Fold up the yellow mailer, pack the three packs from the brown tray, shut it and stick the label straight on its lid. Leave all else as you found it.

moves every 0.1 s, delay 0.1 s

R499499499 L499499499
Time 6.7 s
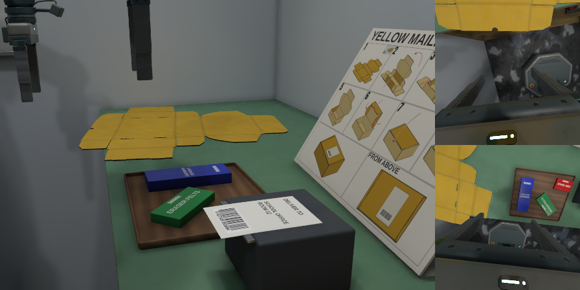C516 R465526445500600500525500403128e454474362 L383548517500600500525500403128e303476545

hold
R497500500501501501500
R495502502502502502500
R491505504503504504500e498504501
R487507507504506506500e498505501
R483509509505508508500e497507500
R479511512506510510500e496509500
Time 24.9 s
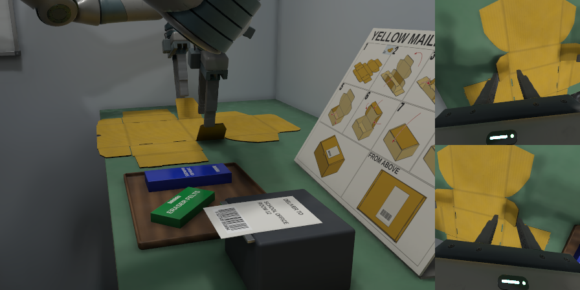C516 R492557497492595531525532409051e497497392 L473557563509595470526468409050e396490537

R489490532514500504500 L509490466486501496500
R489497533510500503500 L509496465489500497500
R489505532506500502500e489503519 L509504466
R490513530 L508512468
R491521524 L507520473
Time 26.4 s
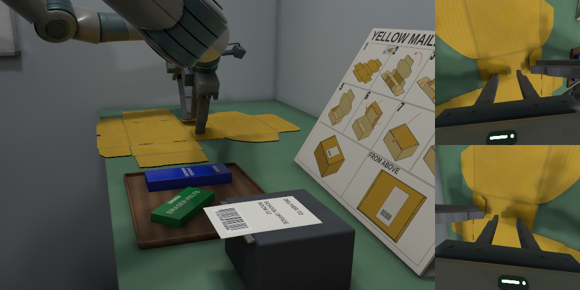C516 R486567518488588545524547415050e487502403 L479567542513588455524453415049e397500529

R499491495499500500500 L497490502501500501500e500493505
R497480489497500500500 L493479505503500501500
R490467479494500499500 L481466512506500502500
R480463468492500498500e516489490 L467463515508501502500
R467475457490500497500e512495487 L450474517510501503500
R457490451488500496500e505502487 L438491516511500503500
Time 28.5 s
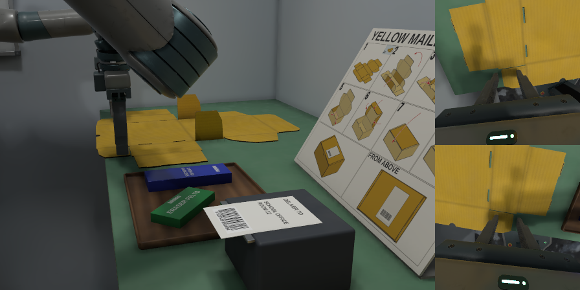C516 R446570476498600509526509404050e484511393 L423570559502600492527492404050e341503539

R499510501e498499504 L499510495501500500500
R499508502 L499508495
R498504504 L500504493
R497503506500500500500 L501501491
R496503509 L502501489
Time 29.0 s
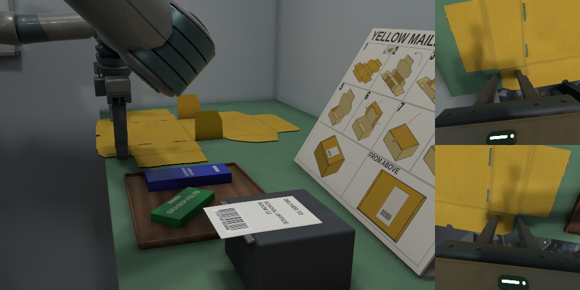C516 R446572476498600507527507404051e483511394 L423573557502600493527493404050e340504538

R496502511 L503501489
R496500510 L502499492
R497498507 L502497494
R497494506505500501500 L502493493496500499500
R497488505508500502500 L502488492494500498500
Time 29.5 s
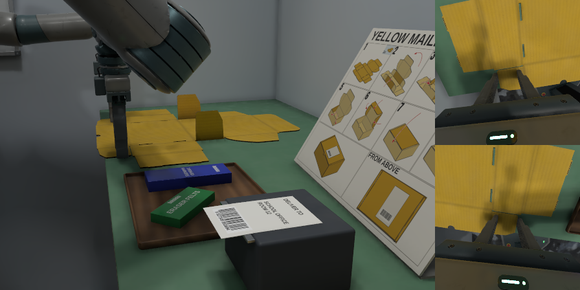C516 R446573478499600505527505404052e482510398 L423573556501600494528494404052e340505537

R497481506511500503500 L502482490490500497500
R496476508514500504500 L503478488487501496500
R495474511516500505500 L504475485485501496500
R494473515516500505500 L505475482484501496500
R493473519516500505500 L506475478484500495500
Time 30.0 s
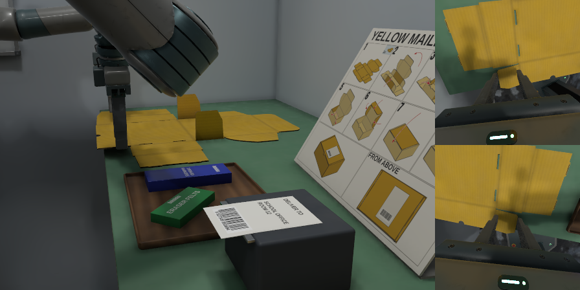C516 R445566479495599517527517405052e484511392 L424565555505599483527483405052e340502539

R492474524516500505500e504501491 L507477474484500495500
R491478528517500505500e501503493 L508480471483500495500
R490482530517500505500e498505495 L508484468484501496500
R490490532514500504500 L509490466486501496500
R490497532510500503500 L509496464489501497500
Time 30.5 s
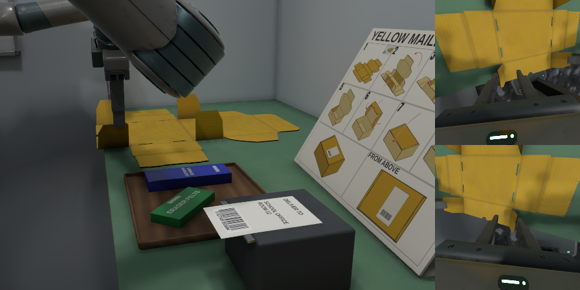C516 R443554488490593537525538411050e486511389 L426554546511593464526462411050e341501540

R490505532506500502500 L509504465
R491513529 L509512467
R493521524 L507519473
R494521520 L506521477
R495520512 L503520484
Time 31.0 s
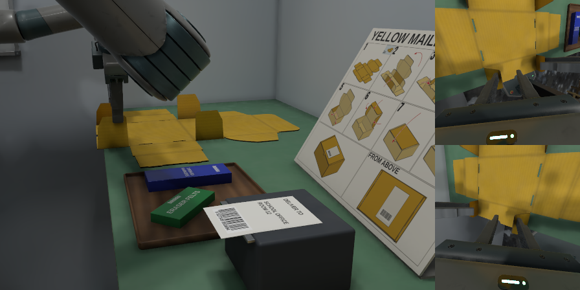C516 R439556501487589544524546414050e481513395 L430556533512589455524454415050e342507536

R496521506 L502521488
R498522501e494505498 L501522494
R499521500501500500500e496504496 L500520499
R500515499 L499514500
R501507498
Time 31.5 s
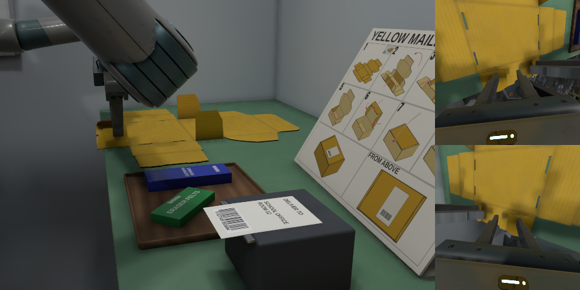C516 R438566505487589545524547415050e477515396 L431565529512588455524453415050e342510533

hold
L500500499
hold
hold
R501490496498500499500 L499488501502500501500
R502476494495500499500 L498474503505500501500
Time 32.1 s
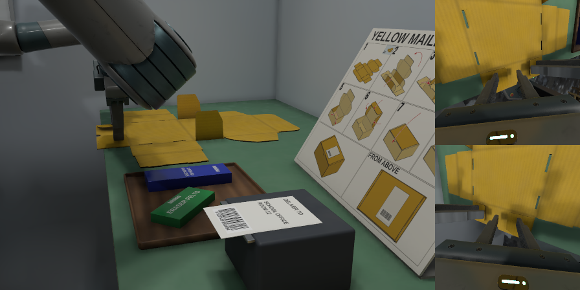C516 R438567505487588545524547415049e477515395 L431567529513588455524453415050e342511532

R502455493492500498500 L498453507509501502500
R503443492490497496500 L497441509512504502500e501469527
R508451498492487492500 L495451510512514499500e503467528
R514470505496476489540 L492472511510525496540
R517489511499468488500 L491491510508534494540
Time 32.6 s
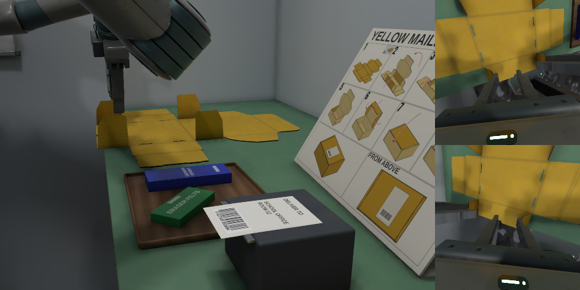C516 R440550503490593534534536413052e482507404 L430549533508594468516467407055e342502540

R518499514501465488500e517469516 L492498510507537493529
R518502514502465488500e515471514 L492501508506538492500
R518503514503465488500 L492501508506538492500
R517503514503464488500 L492502508507538492500
R517503515503464488500 L493501509507538492500
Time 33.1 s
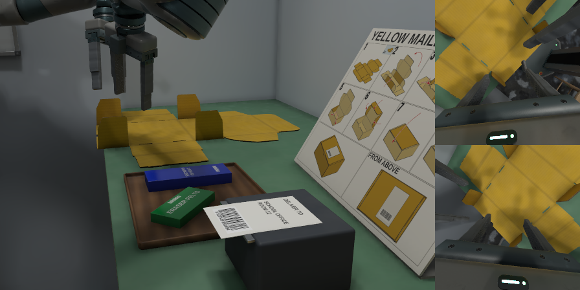C516 R448550510491595531578526443090e489493411 L426548537503597474460478411099e341495545

R517504515503464488500 L493501509507537492500
R518505516503464488500 L493501510507537492500
R516512519503464488500 L493502509507538492500
R515520524503465488520 L494505509507537492500
R510533529503469490500 L496520506506531494500
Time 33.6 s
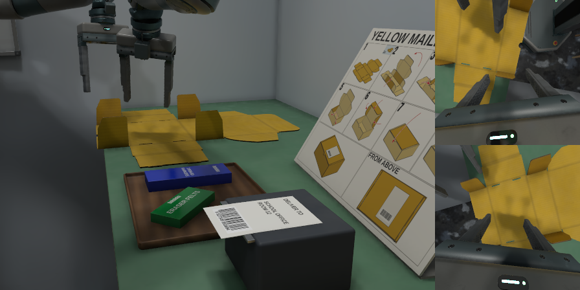C516 R456554519491595529600510500105e490484418 L423550542503599484413495451099e337489548

R506540532503475491500 L499535503506524496500
R503537527502482494500 L500540500505515498500
R501528519502488495500 L501532499504509499500
R500514509 L501518498
hold
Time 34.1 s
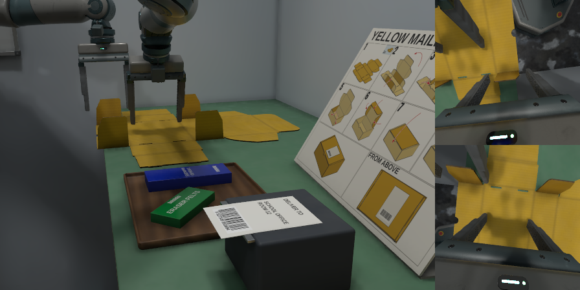C516 R458568529491595529596501526110e480486427 L423563544503599490404500472099e336492546

R500500499 L500500498
R500499499500500500500
hold
R500499499
hold
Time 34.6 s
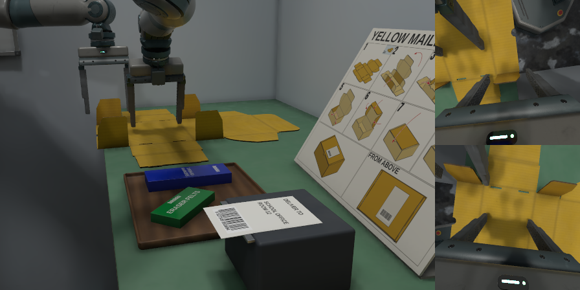C516 R458569530491595529596500527110e478486428 L423564543503599490404500473099e336493545

hold
hold
hold
L501499499
hold
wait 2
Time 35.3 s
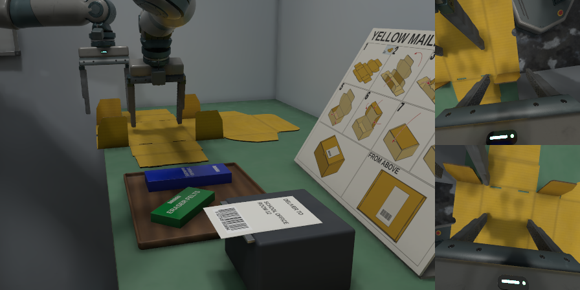C516 R458569530492595529596500527110e479486428 L423564543503599490404500473099e336493545

hold
R499505499 L503498500
R500512499e493502504 L507498501
R500516499 L509499502
R500515499 L509499502
R500513499 L509500502
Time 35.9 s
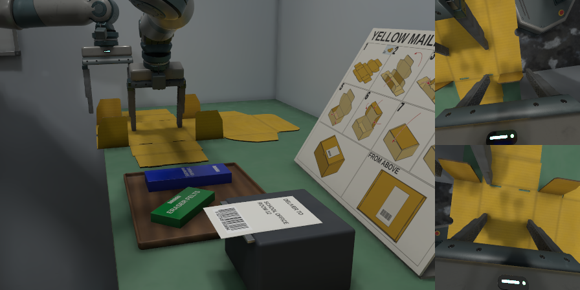C516 R458572530492595530596500527110e477487428 L426564544503599490404500473099e338494545

L510499502
L509496503
L509491503
L512486503
L516483504
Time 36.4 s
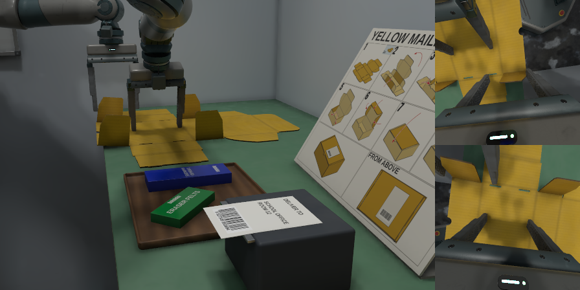C516 R458572530492595530596500527110e477487429 L429562545502599490404500472100e342494545

L520483505
L523484506500500499496
R499513498500499500500 L524486506
L525489507
L525494506500500498491
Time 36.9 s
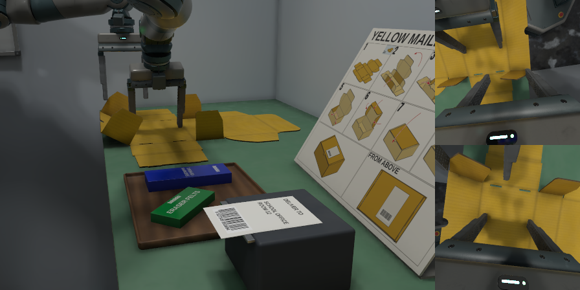C516 R458572530492595530596500527110e477487429 L436555547501599490404498472097e350493547

L526497506501500497483
L526502506
R499511499 L525506506501500497494
R499502499 L522510506501500497500
R498490498500499500460 L519511505501500497496
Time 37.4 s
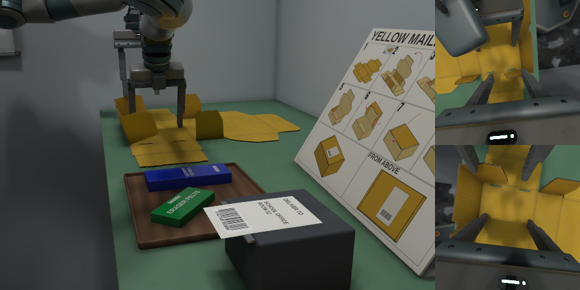C516 R458572530492595530596500527110e477487429 L446554550502599490404499472075e360493546

R492471496500499500460 L512510503501500497500
R483451494501499500460 L506507500
R471441491500499500466
R463448489500500501500e511480503 L500505498
R457476489
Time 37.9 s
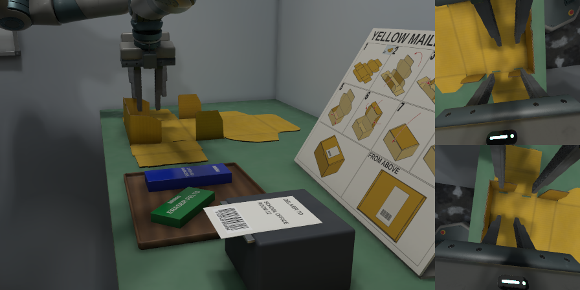C516 R452556528492595530596500528035e482482427 L451555551504599491404501472071e364494546

R457505489499500502500
R468528491
R483532495
R496524498
R500512499
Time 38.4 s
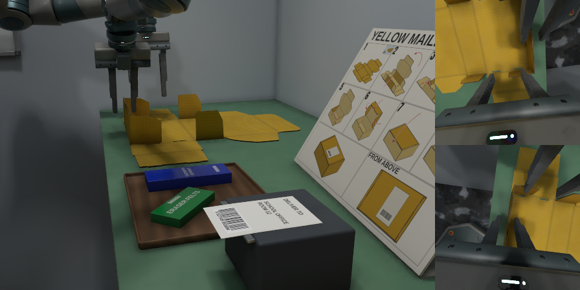C516 R438560525490595529596502528035e479485428 L451555551504599491404501472071e364494545

hold
R500500499500500500465
hold
hold
hold
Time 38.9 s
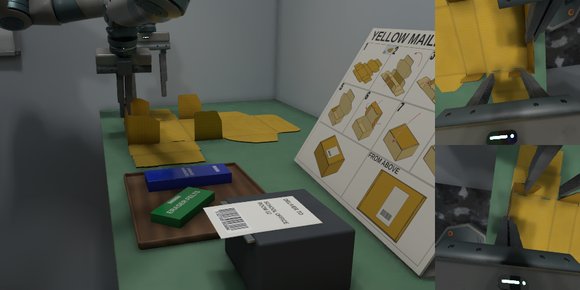C516 R439562525490595529596502527003e478486428 L451555551503599491404501472071e364494545

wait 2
L501503499
R498504499 L505495500500500499500
R498509499 L512486502500500500500
R499510499 L531483507
L547487512500500500529
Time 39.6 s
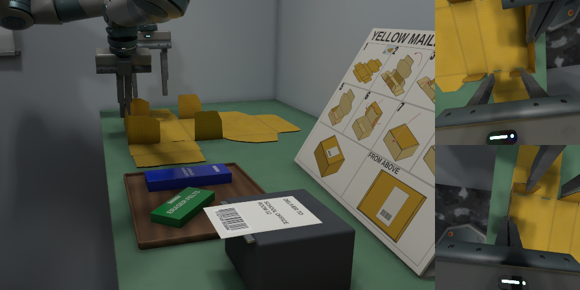C516 R438562525491595529596502527002e478486428 L452554552503599490404500472071e366493546

L560494516
L562500517
L549516514
L530532509
L513538504
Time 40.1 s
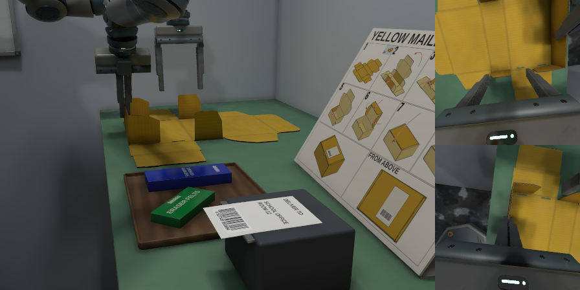C516 R438562525490595529596502527002e478486428 L475552558502599489404499472100e391488541

L503531502
L500518500
hold
hold
hold
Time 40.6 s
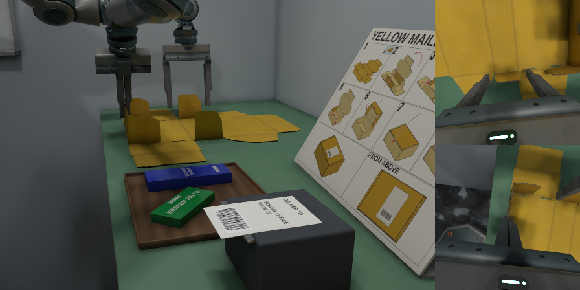C516 R438562525491595529596501527002e478486428 L478564559503599490404500472100e396490537

hold
hold
hold
L500500500
L500501501
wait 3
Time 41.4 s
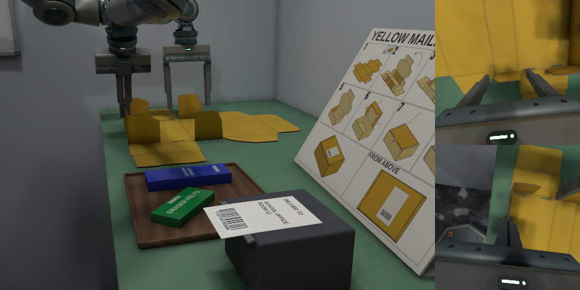C516 R438562525491595529596501527002e478486428 L478564559503599490404500472100e396490537

L494499498
L489499496
L486499495500501500500
L487499496
L490495496
L490492497
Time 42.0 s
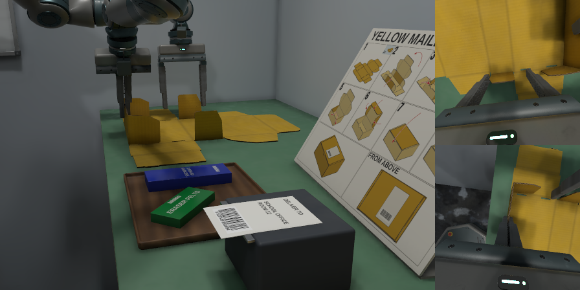C516 R438562525491595529596501527002e478486428 L474564558503599491404501473101e391492539

L487487497
L484485496
L480484494
L478486494499500502496
L475488493
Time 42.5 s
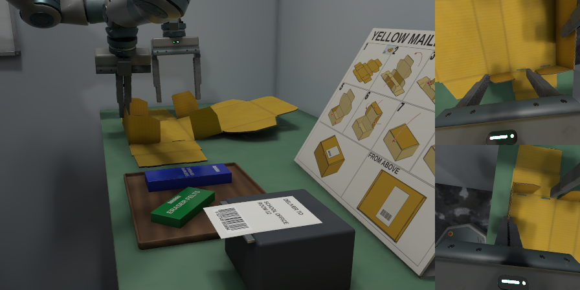C516 R438562525489595529596502528002e478487428 L470558557505599491404502473101e384492541

L473491493499500503491
L471495492
L470499491498500505496
L470503491497500506500
L471508491497499507500
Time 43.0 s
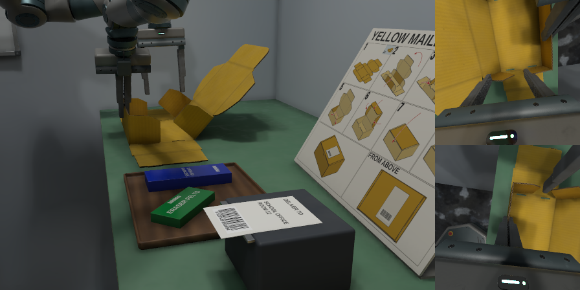C516 R438562525489595529596502528002e478487428 L460553554504600491404502474088e374492545

L474511492
L479514493
L486517496499500502500
L493518497499500500500
R502507499 L497517498
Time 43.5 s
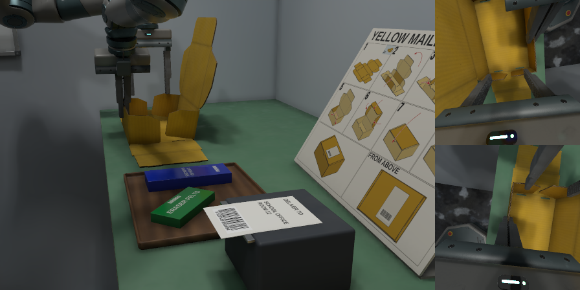C516 R438562525490595529596502528002e478487428 L451554552502600490404499473087e366493546

R502505499500500500528 L499516498499500502482
R502502499
R501494500
R500477499 L501511497
R500466498499501500500e510481504 L501511497499500502505
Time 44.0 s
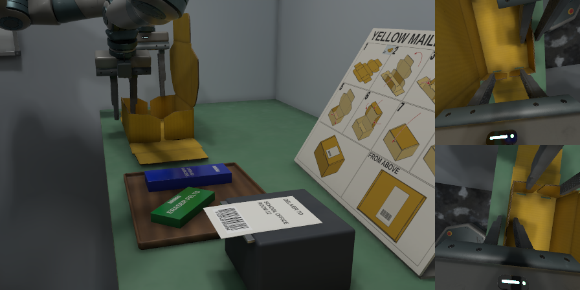C516 R438562525490595530596501528030e479486428 L450555552503600491404501473068e364494546

R504461493499502499500e515477502
R508464484498505499500
R518477468496516500500
R527490454494528502500
R533501444493536503500
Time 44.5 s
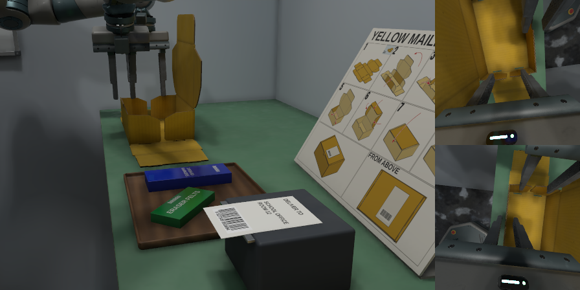C516 R440549520493596528598501521030e485480426 L450555552504600491404501473072e364493545

R535505442493539503500
R534505443494539503500
R533506443493540504500e519514460
R533506443493540504500e518513460
R533506443493540504500
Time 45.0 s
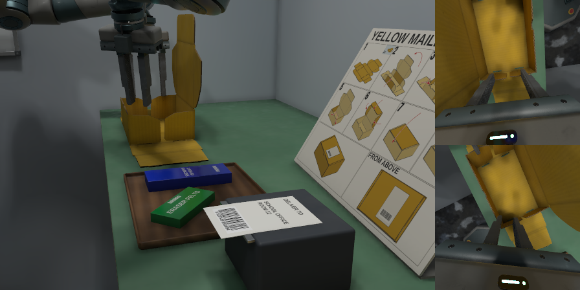C516 R455549496503598521594505465030e496486409 L450555552504600491404501473072e364493545

R532506442493539503500
R532506443493538503500
R530511446494535502500
R529517452494530502470
R525526460495524501500e503513465
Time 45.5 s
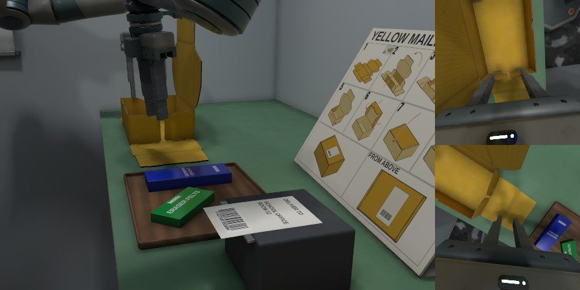C516 R468552471506599509558504419030e502493390 L450555552503600491404501473072e364494546

R522533467495519500500e500512471
R519536472496515499500
R517535476497512499500
R514527482498509499500
R509519488498506499500
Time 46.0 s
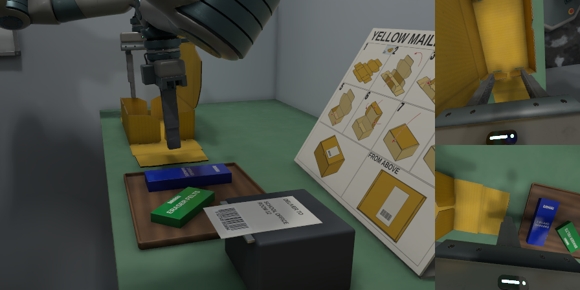C516 R478565457507600500532498405000e501498376 L450555552503600491404501473072e364493545

R505509494
hold
hold
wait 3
R501501501
R501501502
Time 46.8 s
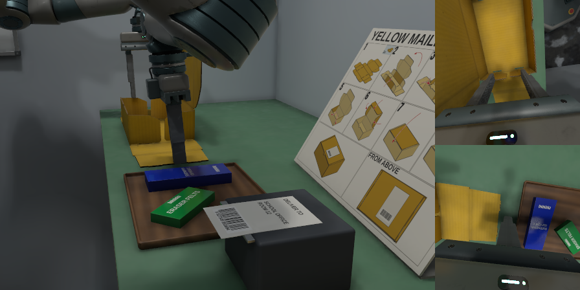C516 R480570453508600498527496404000e501500374 L450555552503600491404501472072e364493545

hold
hold
hold
R501505502
R502509505500499501500
R501510506
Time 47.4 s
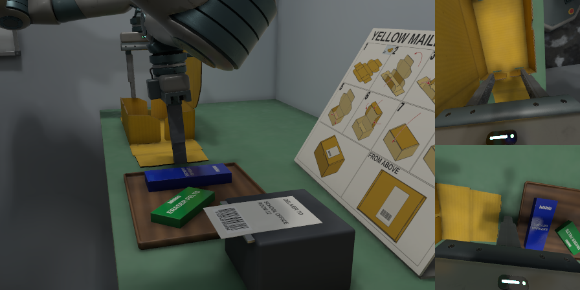C516 R481571454508600498527496404000e500500374 L450555552503600491404501472072e364493545

R501508507500499500500
R499504507
R499503509
R498503511
R498503511
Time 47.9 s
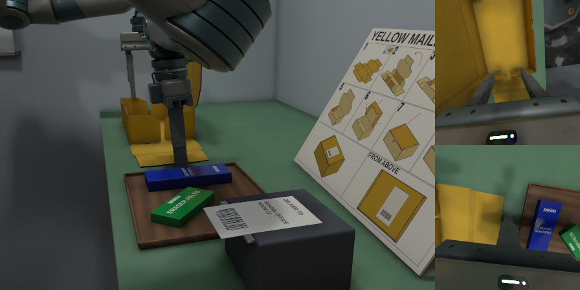C516 R481573456508600498528495404000e499501377 L450555552503600491404501472072e364493545

R498502508 L501512498
R499499506
R499494505502500500500
R499489505503500501500
R498482506505500501500
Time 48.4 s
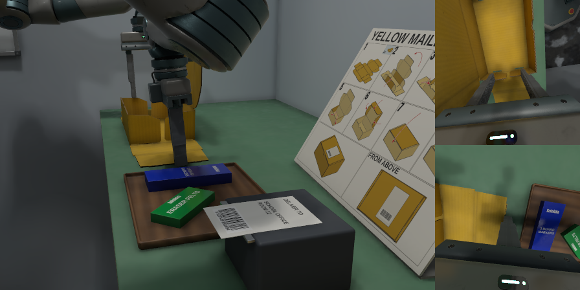C516 R480573458508600498528495404000e499501378 L450555552503600491404501472072e365493545

R497478508507500502500e508492492
R497474510508500502500
R496471513509500502500
R496471515508500502500
R495473516507500502500
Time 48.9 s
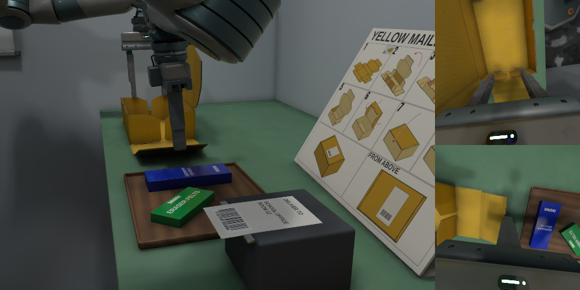C516 R480563460506600506528504404000e502498376 L450555552503600491404500472072e365493546

R496483514506500502500
R497494512505500502500
R497502510505500501500
R497503511505500501500
R496500514506500502500
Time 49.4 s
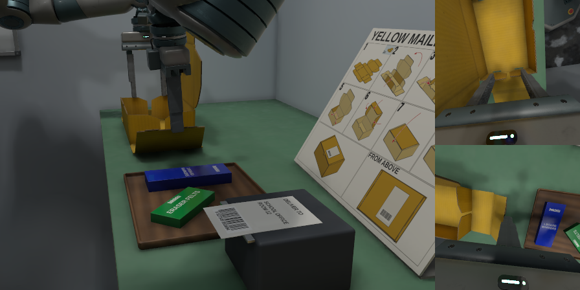C516 R478557465503599513528512405000e503497376 L450555552503600491404500472072e365493545

R495497516506500502500
R496496513
R498498504
R504503485
R509509467
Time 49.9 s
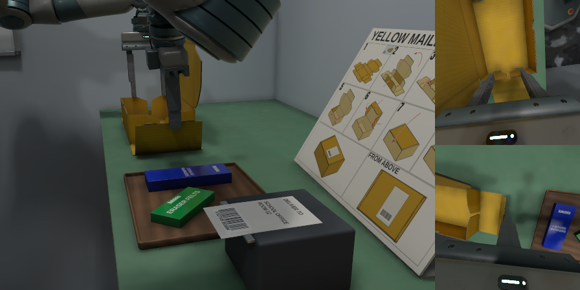C516 R477556470502598520528518406000e502498376 L450555552503600491404500472072e365493545

R512520459501500501500e505503453
R511528465502500501500
R507534479503500501500
R503534494503500501500
R504523508504500501500
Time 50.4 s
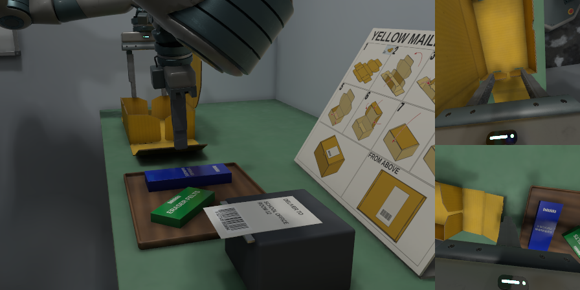C516 R481565456501598522528521406000e502501360 L450555552503600491404500472072e365493545

R507509517505500501500
R505489521506500502500
R500474521507500502500
R494462525509500502500e507492507
R491458531510500503500
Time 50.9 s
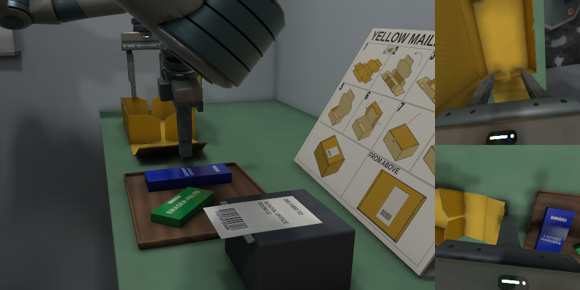C516 R482567462498596529527528408000e501502360 L450555552503600491404500472072e365493545

R489457539510500503500
R488461542509500503540
R491473532506500502540
R495487517503500501540
R499497505501500500535
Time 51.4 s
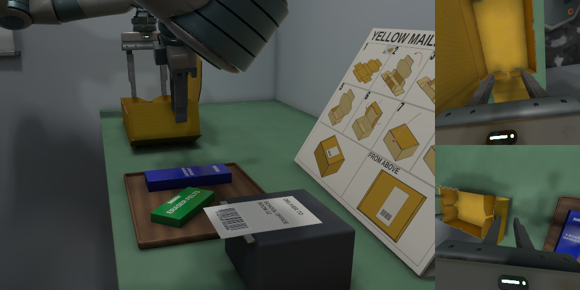C516 R478550477495591541526541413040e502500368 L450555552503600491404500472072e365493546

hold
R500500500
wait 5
R499501500
hold
hold
R495499517
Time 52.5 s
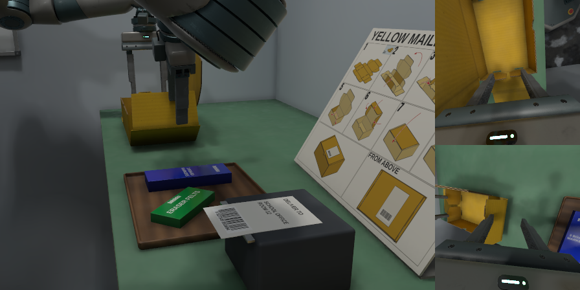C516 R478549478495590542526542413075e502500368 L450555552503600491404500472072e365493546

R490499533
R486501546e490499547
R486505547
R487510544501500500500
R488513538502500500500
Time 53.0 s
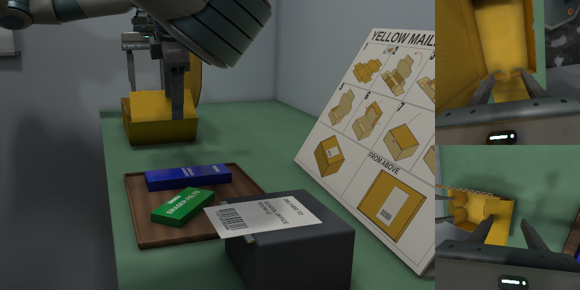C516 R474550491495590542526542413075e499500381 L450555552503600491404500472072e365493546

R491512530
R493509522500499500485
R494508513493500497500
R494509506487501493482
R491512499482502489500
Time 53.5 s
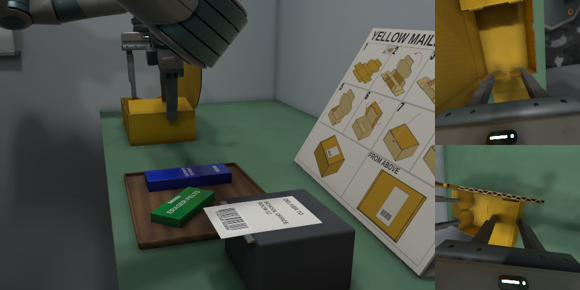C516 R470554504495591542526542413060e493501394 L450555552503600491404500472072e365493546

R488514496482502485496e483487545
R485517493483502483500e478490543
R483519491484502482494e474494540
R483519489485502483500
R483519488487501484493
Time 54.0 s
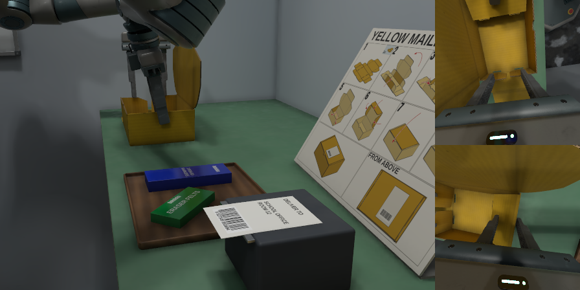C516 R465560502516597518529512405047e486496412 L450555552503600491404500473072e365493546

R488516488490500485500
R491513488494500488493
R496508489497500492500
R499505489499500496489
R501502491
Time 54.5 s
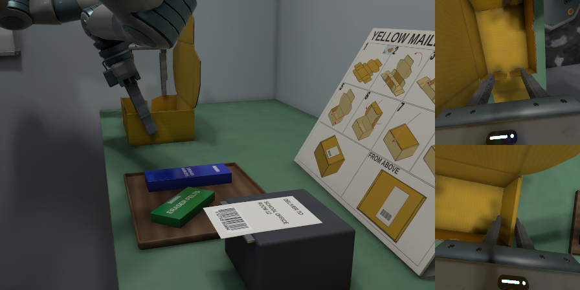C516 R460566498536593505528494404034e476498420 L450555552503600491404500473072e365493546

R502503490498500499490
R502504492
R502505494497500499490
R502507495
R501508498497500500497
